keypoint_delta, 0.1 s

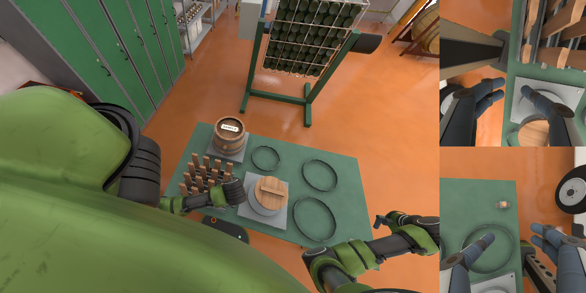R 696 738 -11, 11 94 -33, -26 -30 -92, 59, tips 0 -39 145, 12 37 146, -12 37 146. L 58 763 144, -6 98 -21, 26 22 94, 26, tips 0 22 146, 12 -21 146, -12 -21 146. Base. Camera 1003, 0 86 51, 100 0 0

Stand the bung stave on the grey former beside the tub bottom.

R501500499500502505498499497t500500500i500500500m500500500 L501500499500501505497499497t500500500i500500500m500500500 B502534498
